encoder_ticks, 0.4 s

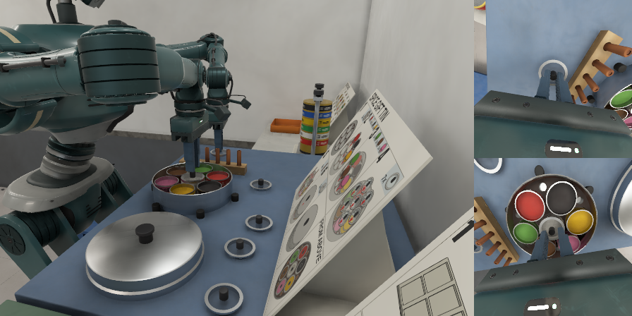R joints 98 16 -97 118 -85 82 -79, 309 1 84, -1 0 -100, 1 -100 0, 20. L joints 109 66 -120 139 85 -76 82, 299 233 48, 1 -1 -100, 17 -99 1, 13. Torso joints 377. Base. Camera 587 -636 365, -24 90 -36, 97 26 0
3160,2227,945,3392,1078,2984,1150,20,3286,2799,687,3634,3017,1188,2975,13,377,0,0,2048

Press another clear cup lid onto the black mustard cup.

3172,2358,956,3375,1098,3014,1003,27,3368,2725,794,3649,3183,1120,3045,0,377,0,0,2048
